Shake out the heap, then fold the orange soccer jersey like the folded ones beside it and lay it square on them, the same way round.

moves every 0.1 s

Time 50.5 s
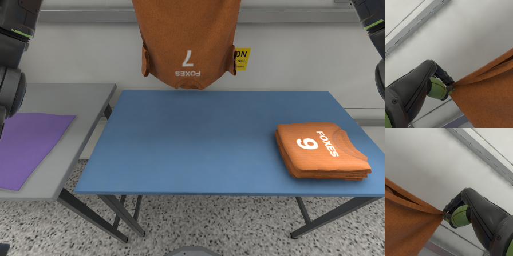C547 R538496407489560580492420559000t517534624i521549625m504547625r487547622l472548610e583532306 L460496407512560579491580441000t516465623i522451625m506452626r488453622l473452609e419538308 E500547

R499503524502500500500 L499502524
R499503523 L500503522
R499503521 L500504520
R499504519 L499504519501500500500
R499505516 L499504516
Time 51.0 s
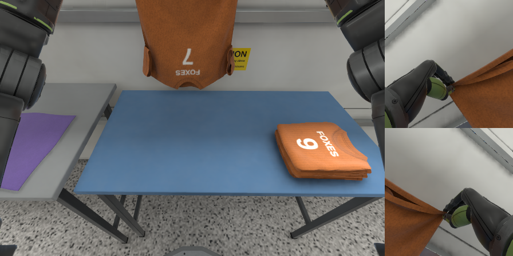C547 R537498420489559580492419558000t516534624i521549625m504546625r487547622l472548610e573530308 L460498420512559580491581442000t516465623i522451625m506452626r488453622l473452609e428534310 E500547

R499504513501500500500 L500504513
R500504511e485495501 L500505511
R500505509e486494501 L500505510
R500505507e487497500 L500505507501500500500
R500507505e490500500 L500506504
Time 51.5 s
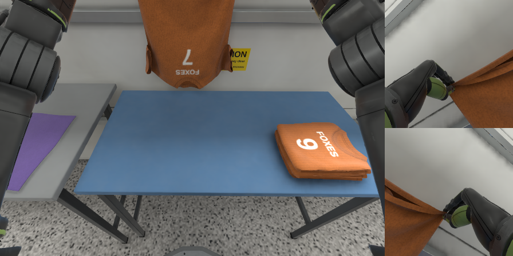C547 R537502427489558581492419558000t516534624i521549625m504546625r487547622l472548610e565528309 L460502427512558580491581443000t516465623i522451625m506452626r488453622l473452609e435532311 E500547

R500506502501500500500 L500506502
R500506500 L500507500
R501508497 L500508497
R500510494 L500510495
R500513491499500500500 L500513492499500500500
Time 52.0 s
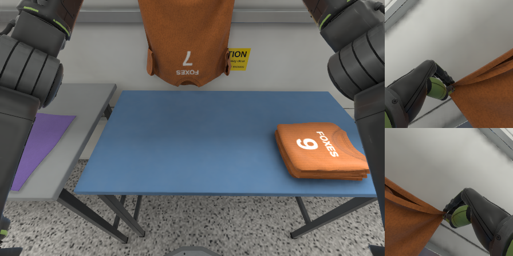C547 R537506427489558581492418557000t516534624i521549625m504546625r487547622l472548610e568530309 L460506428512558581491582443000t516465623i522451625m506452626r488453622l473452609e433536312 E500547

R500515489498500500500 L500514489498500500500
R501517487498500500500 L500516486498500500500
R500516486498500500500 L500517485498500500500e481518498
R500516485497500500500 L500516485498500500500e483514498
R500514485 L500514485498500500500
